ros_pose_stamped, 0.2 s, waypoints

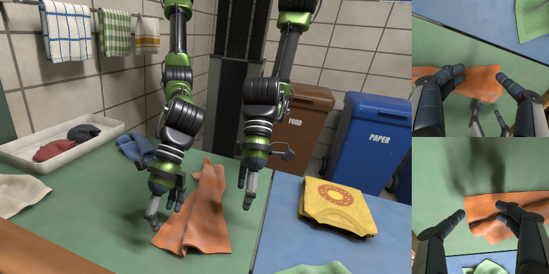R 645 54 865, 0 0 -100, -100 5 0, 55, tips 0 -36 146, 12 35 147, -12 36 147. L 556 221 926, 0 0 -100, 97 24 0, 55, tips 0 37 146, 12 -36 147, -12 -35 146. Base. Camera 1011 264 1273, -86 -29 -43, -36 93 8
right_pose: {position: {x: 0.6448, y: 0.0543, z: 0.8648}, orientation: {x: 0.688, y: -0.726, z: 0.000, w: 0.001}}
right_gripper: {position: 0.0546}
right_thumb: {thumb_x: 0.0000, thumb_y: -0.0364, thumb_z: 0.1457}
right_index: {index_x: 0.0115, index_y: 0.0349, index_z: 0.1470}
right_middle: {middle_x: -0.0115, middle_y: 0.0357, middle_z: 0.1465}
left_pose: {position: {x: 0.5556, y: 0.2211, z: 0.9262}, orientation: {x: 0.616, y: 0.788, z: -0.001, w: 0.002}}
left_gripper: {position: 0.0550}
left_thumb: {thumb_x: 0.0000, thumb_y: 0.0367, thumb_z: 0.1456}
left_index: {index_x: 0.0115, index_y: -0.0356, index_z: 0.1465}
left_middle: {middle_x: -0.0115, middle_y: -0.0353, middle_z: 0.1465}
base: {forward: 0.0000, left: 0.0000, turn_left: 0.000}

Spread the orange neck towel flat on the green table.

right_pose: {position: {x: 0.6461, y: 0.0579, z: 0.8393}, orientation: {x: 0.693, y: -0.721, z: 0.000, w: 0.001}}
right_gripper: {position: 0.0551}
right_thumb: {thumb_x: 0.0000, thumb_y: -0.0358, thumb_z: 0.1457}
right_index: {index_x: 0.0115, index_y: 0.0348, index_z: 0.1470}
right_middle: {middle_x: -0.0115, middle_y: 0.0358, middle_z: 0.1468}
left_gripper: {position: 0.0556}
left_thumb: {thumb_x: 0.0000, thumb_y: 0.0368, thumb_z: 0.1451}
left_index: {index_x: 0.0115, index_y: -0.0354, index_z: 0.1464}
left_middle: {middle_x: -0.0115, middle_y: -0.0352, middle_z: 0.1470}
base: {forward: 0.0002, left: 0.0000, turn_left: 0.000}
